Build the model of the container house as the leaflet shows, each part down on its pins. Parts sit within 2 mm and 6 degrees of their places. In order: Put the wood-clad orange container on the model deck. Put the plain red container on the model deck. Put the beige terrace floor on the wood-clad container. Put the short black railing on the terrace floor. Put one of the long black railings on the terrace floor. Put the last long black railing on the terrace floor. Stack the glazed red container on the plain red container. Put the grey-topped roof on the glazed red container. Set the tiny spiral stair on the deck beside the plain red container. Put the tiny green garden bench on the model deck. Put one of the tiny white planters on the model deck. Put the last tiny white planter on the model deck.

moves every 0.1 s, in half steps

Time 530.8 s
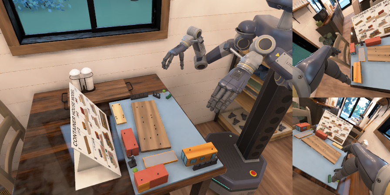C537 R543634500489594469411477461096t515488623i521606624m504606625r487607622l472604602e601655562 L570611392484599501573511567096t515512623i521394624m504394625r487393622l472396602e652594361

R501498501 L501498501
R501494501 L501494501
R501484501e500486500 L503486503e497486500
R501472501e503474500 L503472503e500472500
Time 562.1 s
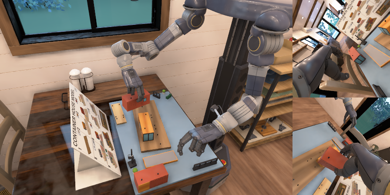C537 R489640440499600499558500418051t515513624i524578626m506578626r490543556l478542551e508617521 L544652363469590470592536513068t516495625i524412626m506412626r490460566l478461559e631646432

R512494543501446499500
R512496543500446500500e484476499
R512498543500448500500e486478501
R512500543501448501500e483474503
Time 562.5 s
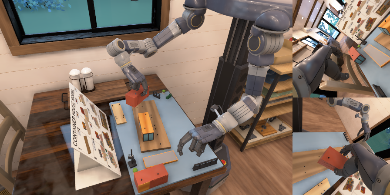C537 R491640449500600498585499448051t515513624i524578626m506578626r490543556l478542551e505613521 L544652363469590470592536513068t516495625i524412626m506412626r490460566l478461559e631646432

R513508542501446501500e479468508
R510514542500446500500e478464512
R510522539501446499500e481464509
R510532536501448499500e483466503
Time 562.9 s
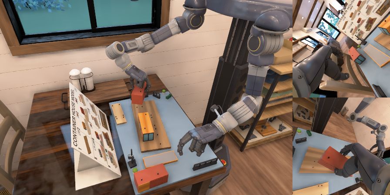C537 R493643458500600499599500487051t515513624i524578626m506578626r490543556l478542551e501606524 L544652363469590470592536513068t516495625i524412626m506412626r490460566l478461559e631646432

R510550531500450500500e489474500
R507568525500456500500e493482493
R505576515500472500500e500500489
R503572506500488500500e508514488
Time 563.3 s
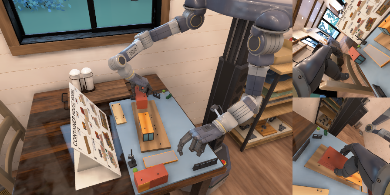C537 R495657463501600499598500517051t515513624i524578626m506578626r490543556l478542551e499603524 L544652363469590470592536513068t516495625i524412626m506412626r490460566l478461559e631646432

R503560503
R501546501
R501534501
R503522500
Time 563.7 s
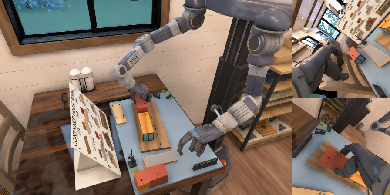C537 R495669463501600499598499519051t515513624i524578626m506578626r490543556l478542551e501606521 L544652363469590470592536513068t516495625i524412626m506412626r490460566l478461559e631646432

R504512496
R505508491
R502504491
R503500494
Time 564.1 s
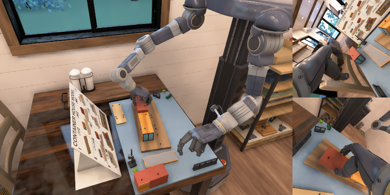C537 R495671462501600499598499519051t515513624i524578626m506578626r490543556l478542551e502607519 L544652363469590470592536513068t516495625i524412626m506412626r490460566l478461559e631646432

hold
hold
hold
R501500501499500501500
R500502500t500520497
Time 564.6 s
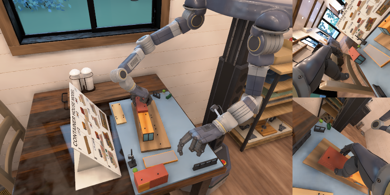C537 R495672461500600499598500519051t515513624i524578626m506578626r490543556l478542551e502607519 L544652363469590470592536513068t516495625i524412626m506412626r490460566l478461559e631646432

R500506500
R500508500
R501508501
R503506503
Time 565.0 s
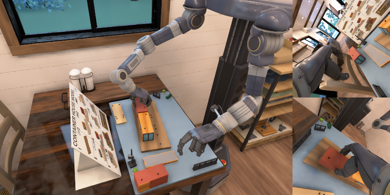C537 R495673461500600499598500519051t515513624i524578626m506578626r490543556l478542551e502608519 L544652363469590470592536513068t516495625i524412626m506412626r490460566l478461559e631646432

R503508503
hold
R501508501
hold
hold
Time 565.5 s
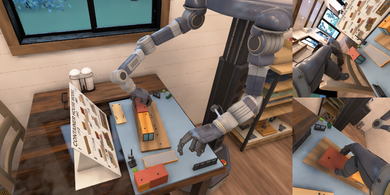C537 R495673461500600499598500519051t514512624i524578625m506578625r490543556l478542551e503608518 L544652363469590470592536513068t516495625i524412626m506412626r490460566l478461559e631646432

R501500501
R501494501
R501490501
R501486501t502521497
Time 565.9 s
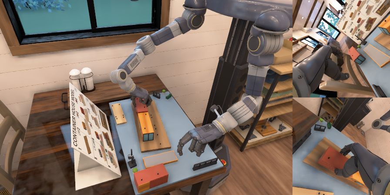C537 R495672461500600499598500519051t514512624i524578626m506578626r490543556l478542551e502608519 L544652363469590470592536513068t516495625i524412626m506412626r490460566l478461559e631646432

R503488503
R503492503
hold
hold
hold
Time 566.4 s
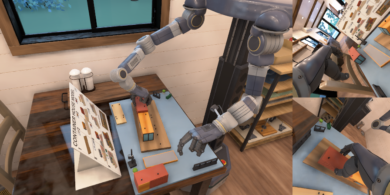C537 R495671461500600499598500519051t515512624i524578626m506578626r490543556l478542551e502607519 L544652363469590470592536513068t516495625i524412626m506412626r490460566l478461559e631646432

hold
hold
R503498500
hold
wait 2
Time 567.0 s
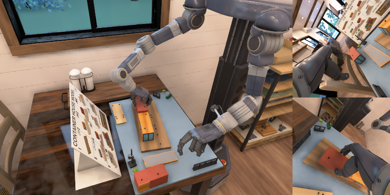C537 R495671461500600499598500519051t515512624i524578626m506578626r490543556l478542551e502607519 L544652363469590470592536513068t516495625i524412626m506412626r490460566l478461559e631646432

R502502504499500499500
R500504506
R499506504
R500508503
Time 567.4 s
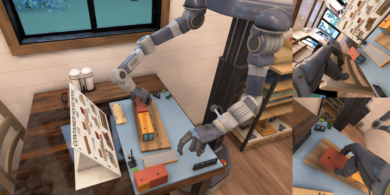C537 R495673461501600498598500519051t515512624i524578626m506578626r490543556l478542551e502608519 L544652363469590470592536513068t516495625i524412626m506412626r490460566l478461559e631646432

R503508500
R503508500
hold
R501502501
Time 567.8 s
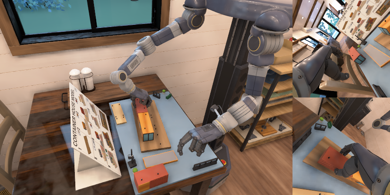C537 R495675461501600498598500519051t515512624i524578626m506578626r490543556l478542551e503608518 L544652363469590470592536513068t516495625i524412626m506412626r490460566l478461559e631646432

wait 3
Rt501510499i500495499m500495499
R501496501t499500500i500499500m500499500
Rt500499500i500502500m500502500
Rt500498500i500503500m500503500
Rt500497500i500504500m500504500
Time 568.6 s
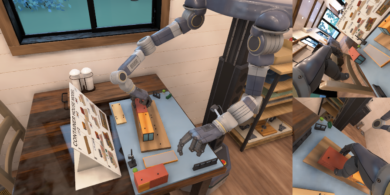C537 R495675461501600498598500519055t515510624i524580626m506580626r490543556l478542551e503608518 L544652363469590470592536513068t516495625i524412626m506412626r490460566l478461559e631646432

Rt500493500i500508500m500508500r500499502l500499501
Rt500495500r501497503l501497503
Rr500498506l501498505
R503496503t500498500i500504500m500504500r500499504
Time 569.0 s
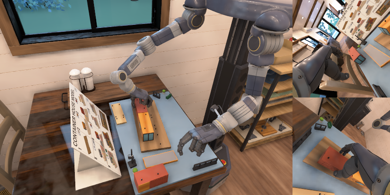C537 R495674461501600498598500519068t515505624i524588626m506588626r490540559l479539554e503608518 L544652363469590470592536513068t516495625i524412626m506412626r490460566l478461559e631646432

R503484503t500492500i500509500m500509500e493490502
R500470503r500500502l500501503e490484505
R497458503500502500500r500500502
R496454502500508500500r500500502
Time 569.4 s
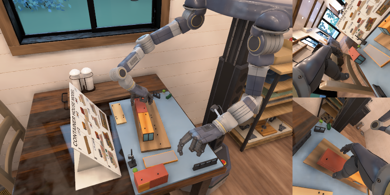C537 R494669461501600498598500518085t515497624i524596626m506596626r490540563l478540557e501606520 L544652363469590470592536513068t516495625i524412626m506412626r490460566l478461559e631646432

R485462502497522503500r500500502l500500501
R475474504495538506500r500500502
R473486505492548506500r500500502l500499501
R476494505489552509500e509516558
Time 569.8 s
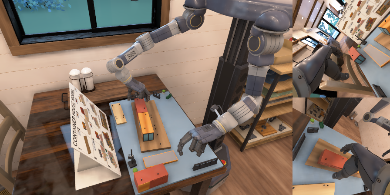C537 R489663462497600495600503493085t515497624i524597626m506597626r490540565l478540559e501607528 L544652363469590470592536513068t516495625i524412626m506412626r490460566l478461559e631646432

R480496504486552512500e514520565
R483498503483550512500l501500501e522528564
R483500503482550511500e531534561
R483500503481550509500
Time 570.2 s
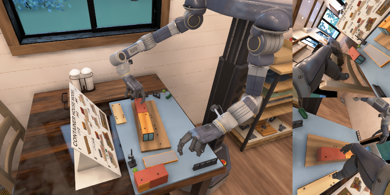C537 R484663462485598487589508455085t515497624i524597626m506597626r490540566l479539560e506612542 L544652363469590470592536513068t516495625i524412626m506412626r490460566l478461559e631646432

R483500503479550508500
R480500504479550505500
R480502504479548505500
R482502502479548502500e554540530
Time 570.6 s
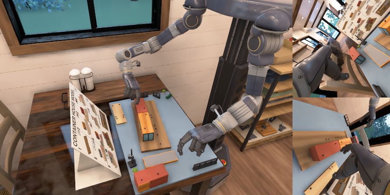C537 R479663462474594480565501424085t515497624i524597626m506597626r490540566l479539560e516622552 L544652363469590470592536513068t516495625i524412626m506412626r490460566l478461559e631646432

R482502502479550499500e555538523
R482502502480550498500e556538513
R480504501481550494500e553536505
R480504501483550489500
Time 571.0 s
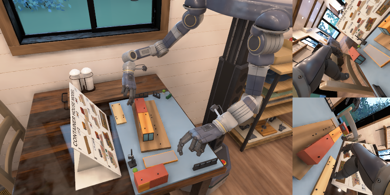C537 R475664462468592477531487406085t515497624i524597626m506597626r490540566l479539560e528630556 L544652364469590470592536513068t516495625i524412626m506412626r490460566l478461559e631646432

R480504501485550486500
R480506501487550485500
R479508502491550483500
R480508501492550482500
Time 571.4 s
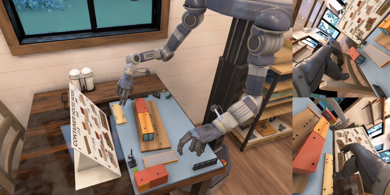C537 R470665462471594480492477403085t515497624i524597626m506597626r490540566l479539560e536636553 L544652363469590470592536513068t516495625i524412626m506412626r490460566l478461559e631646432

R482508499495550479500
R482510499496550477500
R482512499499550477500
R484514499501550479500
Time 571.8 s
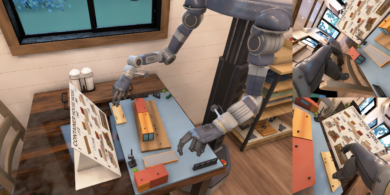C537 R466668462481597487453479414085t515497624i524597626m506597626r490540566l479539560e538639547 L544652363469590470592536513068t516495625i524412626m506412626r490460566l478461559e631646432

R486514501503550479500
R486514501505550480500
R487516499505552483500
R490520499505552483500e473492473
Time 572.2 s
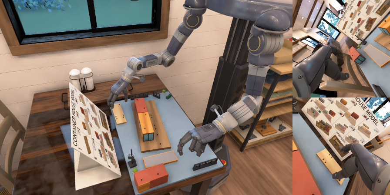C537 R463672462492600495422491438085t515497624i524597626m506597626r490540566l479539560e536639540 L544652363469590470592536513068t516495625i524412626m506412626r490460566l478461559e631646432

R492522500505546486500
R492524500505538491500
R494530500503530494500
R499534501501520499500
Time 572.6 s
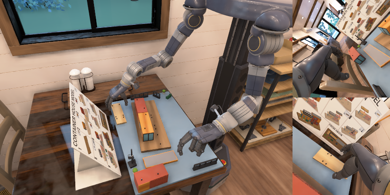C537 R461678462500600500407500464085t515497624i524597626m506597626r490540566l479539560e532638535 L544652363469590470592536513068t516495625i524412626m506412626r490460566l478461559e631646432

R501530501500510500500
R501524501
R501516501
R501508501
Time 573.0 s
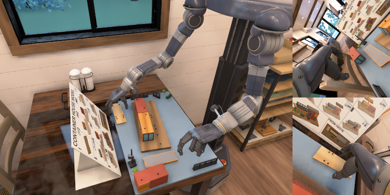C537 R461683462500600500405500468085t515497624i524597626m506597626r490540566l479539560e533639534 L544652363469590470592536513068t516495625i524412626m506412626r490460566l478461559e631646432

hold
R501500501
hold
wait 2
R501512501t500508500i500492500m500492500
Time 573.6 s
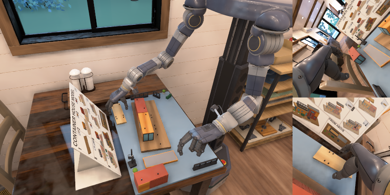C537 R461684462500600500405500468085t515497624i524597626m506597626r490540566l479539560e533639534 L544652363469590470592536513068t516495625i524412626m506412626r490460566l478461559e631646432

R499526501t500512500i500489500m500489500
R499524501t500511500i500489500m500489500
R501514501t500511500i500489500m500488500
R503506500500500500500t500511500i500490500m500490500
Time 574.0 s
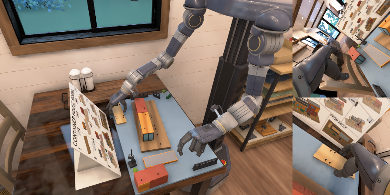C537 R460689462500600500405500468060t515509625i524584626m506584626r490540566l479539560e534639534 L544652363469590470592536513068t516495625i524412626m506412626r490460566l478461559e631646432

Rt500507500i500497500m500496499l500500499
Rt501518498i499493499m500493498r500500497l500500497
Rt502530494i499488498m500487496
Rt502531493i499485498m500485496r500500497
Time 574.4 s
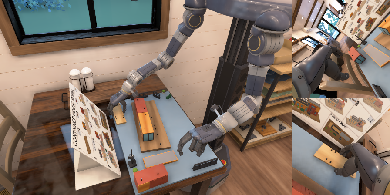C537 R461689462500600500405500468051t515515624i524580625m506580625r490540563l479539557e534639534 L544652363469590470592536513068t516495625i524412626m506412626r490460566l478461559e631646432

Rt502533492i499482497m500482495r500500497l501501498
Rt502530493i498483497m500483496l501501498
Rt502528493i498484497m499484496r500500497l501501498
Rt502525495i499486498m499486497r500500497l500500498
Rt502523496i499488499m499488498l500500498
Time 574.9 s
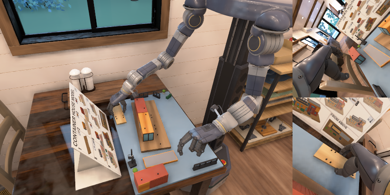C537 R461689462500600500405500468050t515514624i524579625m506579625r490540560l479540554e534639534 L544652363469590470592536513068t516495625i524412626m506412626r490460566l478461559e631646432

Rt501521497i499489499m500489498r500501497l500500498
Rt501519497i499490499m500490498l500501498
Rt501518497i499491499m500491498
R501492501t501517497r500501499l500501499
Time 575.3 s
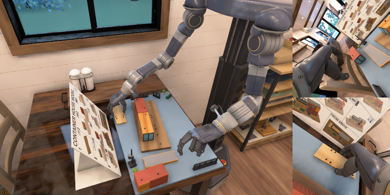C537 R461689462500600500405500468051t515514625i524579626m506579625r490541557l478541552e534639534 L544652363469590470592536513068t516495625i524412626m506412626r490460566l478461559e631646432

R501482501t501518497l500501499
R500466503t501520497m500490498r499501499
R501456501t501522496i500490498m500489497r499501499
R501458501i500489498
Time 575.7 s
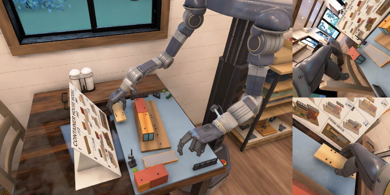C537 R461683462500600500405500468051t515513624i524579625m506579625r490542556l478542551e533639534 L544652363469590470592536513068t516495625i524412626m506412626r490460566l478461559e631646432

R501466501t501523496
R500478503r500501500
R501486501
R501494501e490494505
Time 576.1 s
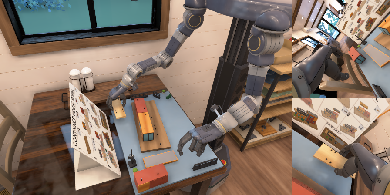C537 R461678462500600500405500468051t515513624i524579625m506579625r490543556l478542551e532638534 L544652363469590470592536513068t516495625i524412626m506412626r490460566l478461559e631646432

Re492496503
hold
hold
R504484498
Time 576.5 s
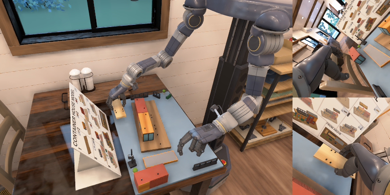C537 R461678462500600500405500468051t515513624i524579625m506579625r490543556l478542551e531638535 L544652363469590470592536513068t516495625i524412626m506412626r490460566l478461559e631646432

R508468494
R519454482500502500500
R534450469500504500500
R555452450501506501500
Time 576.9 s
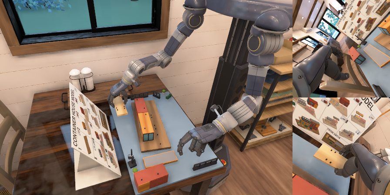C537 R465669458500600500405500469051t515513624i524579625m506579625r490543556l478542551e530637532 L544652363469590470592536513068t516495625i524412626m506412626r490460566l478461559e631646432

R568460435503508500500t502522496
R575472428503510500500e480486451
R576480423500510500500e481484447
R579486423500508500500e486484438
